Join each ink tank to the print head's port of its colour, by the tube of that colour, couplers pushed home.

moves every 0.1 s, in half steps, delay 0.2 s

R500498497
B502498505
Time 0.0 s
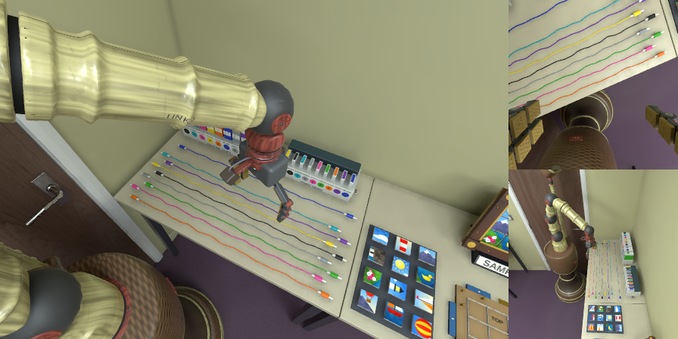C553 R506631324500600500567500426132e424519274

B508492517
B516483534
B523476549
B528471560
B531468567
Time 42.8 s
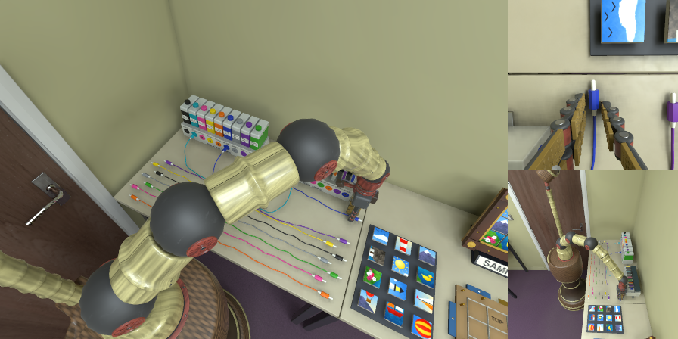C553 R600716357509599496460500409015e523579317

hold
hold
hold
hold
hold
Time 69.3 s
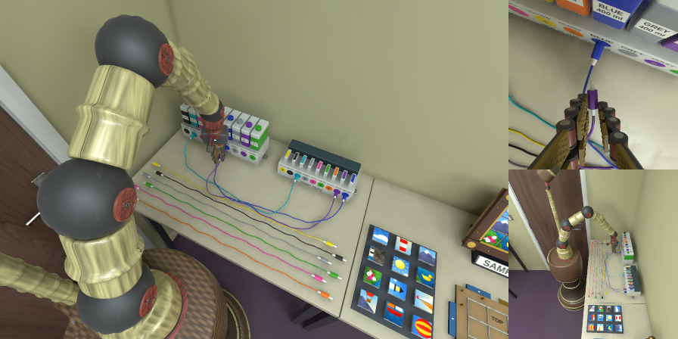C553 R471701413501600509599500487013e456551340

R563512504502538499500
R554522508502536499500
R535526511499522498500
R519522510
R507512505
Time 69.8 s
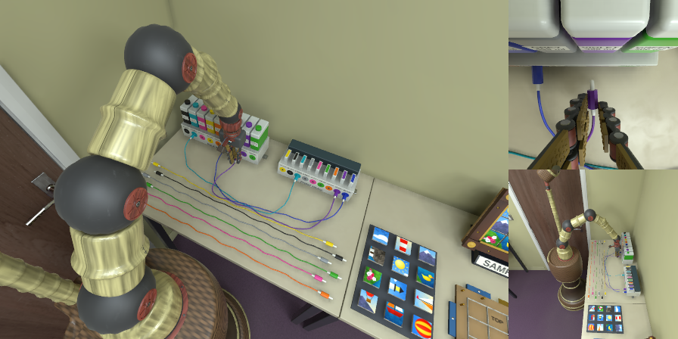C553 R486706415504600508590500457013e464556343

R502500499502500499500
hold
hold
R501498497
hold
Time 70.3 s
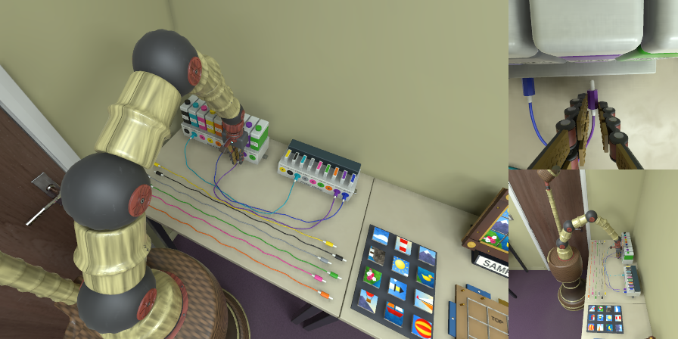C553 R486707415504600508590500457013e464558344

R503496501
R504494503502502499500
R505494506
R507496510
R508496512
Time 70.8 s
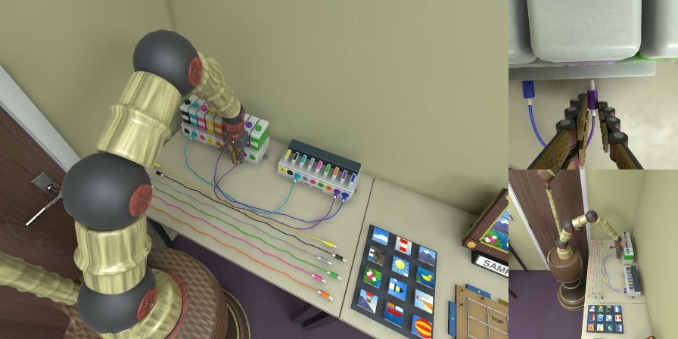C553 R487707417505599509590500456013e464558345

R509496513
R512494519503500501500
R517492527506500499500
R519490533509500495500
R521488541511500494500
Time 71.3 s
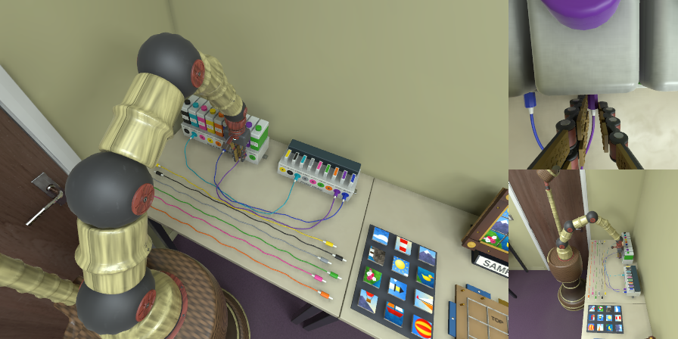C553 R489707419504600508590500456013e465560347

R520486539
hold
R514490527509502495500
R508494512505502497500
R504496503504502500500
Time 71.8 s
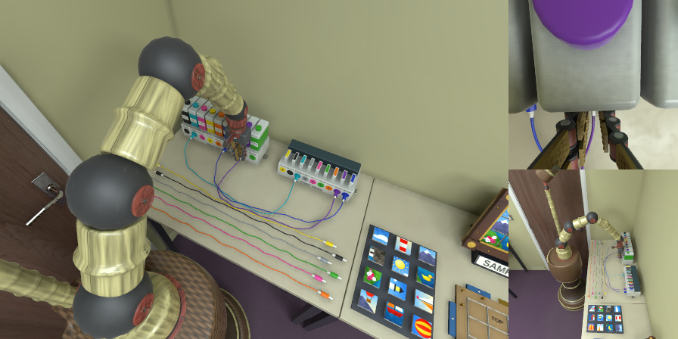C553 R489707421504600508590500457013e466562348

R500498496
R499498494502502499500
hold
hold
R500498496500500500511
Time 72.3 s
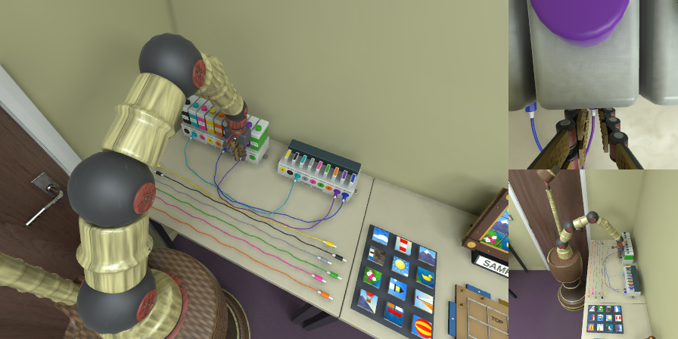C553 R489707420504600509590500456013e465560347

hold
hold
hold
hold
hold
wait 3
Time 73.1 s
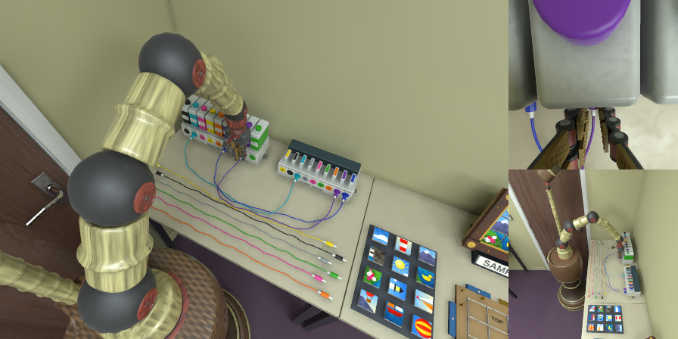C553 R489707420504600508590500456017e465560346

hold
R500492496
R492474488500498500500
R477454482500492500500
R458448479502480499500
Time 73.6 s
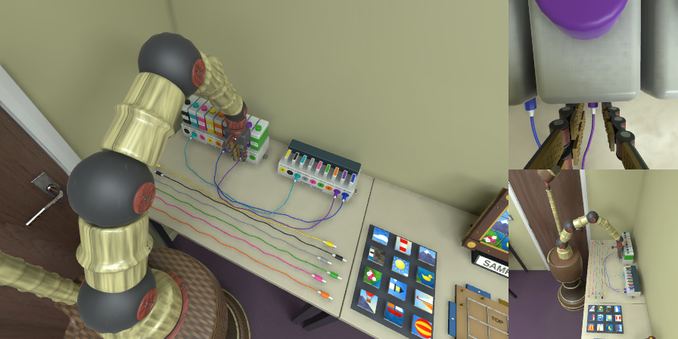C553 R488706419504600508590500457024e464558345

R440456479500468500500
R429472485498462501500
R425484494499460503500
R423494495499460503500
R423496495500462500500
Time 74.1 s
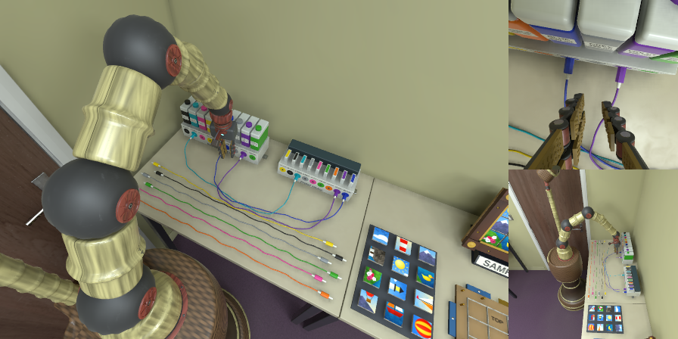C553 R472697416502600510599500483024e456550339

R423498495500462500500
R423496495501462502500
R423498495501460502500
R423498495499460503500
R421498496499462503500
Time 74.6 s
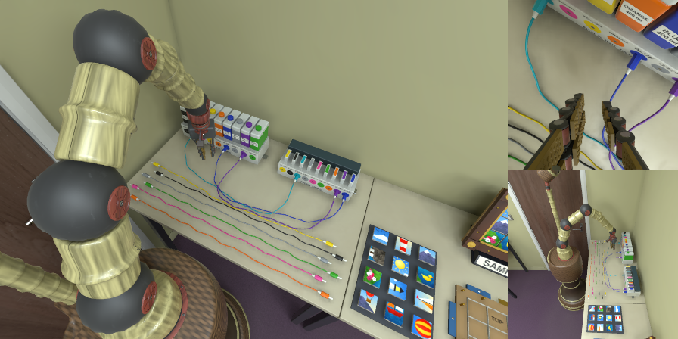C553 R451697415499599510598499519024e446548338

R422498498501462502500
R421498496500462500500
R423498495500460500500
R423498495501460502500
R423500495499462503500
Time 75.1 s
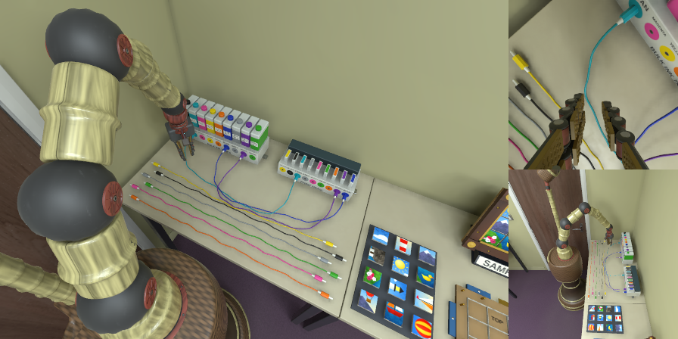C553 R430697414496600508585499553024e437549339

R424504497499462503500
R424508497501462502500
R426514496501462502500
R427518495500462500500
R440520497500468500500
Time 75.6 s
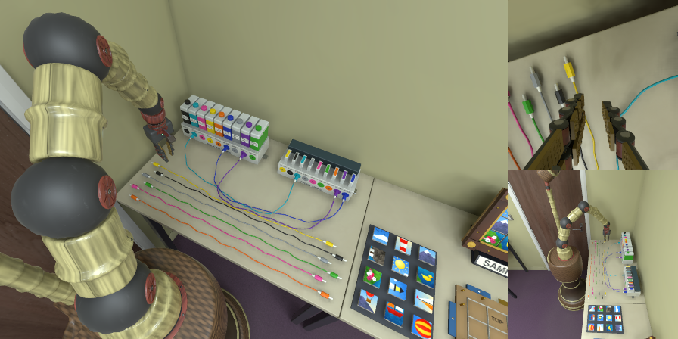C553 R409700414493600506561500580024e427552341

R455518496501476502500
R478508496501486502500
hold
hold
hold
